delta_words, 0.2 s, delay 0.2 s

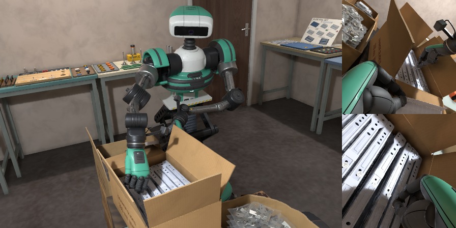R -145 585 756, -32 94 14, 33 24 -91, 0, tips 18 57 117, 21 62 126, 6 43 74, -10 41 65, -22 40 59. L -71 560 1016, -80 21 -56, -59 -11 80, 0, tips 15 -44 124, 17 -53 126, 7 -45 63, -10 -43 56, -22 -42 51. Base. Camera 1483, -2 40 92, 100 5 0

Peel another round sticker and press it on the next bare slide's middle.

Rt502506496i500496499m500500500r500500500l500500500 L right 0 tipaway 0t504475488i505526487r500501501l501500501 B500500500
